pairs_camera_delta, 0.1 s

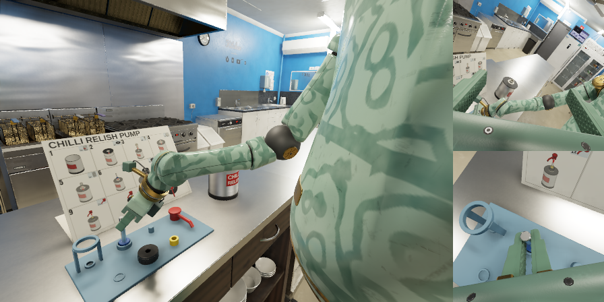R -269 190 557, -66 72 23, 3 -28 96, 9. L -254 -200 178, 30 -19 93, 91 -23 -34, 110. Base. Camera 422, 3 -96 -28

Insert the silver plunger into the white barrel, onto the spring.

R: position x=+0 y=-15 z=-4 grip=-9 | L: position x=+0 y=+0 z=+0 | base forward=+0 left=+0 turn_left=+0.0
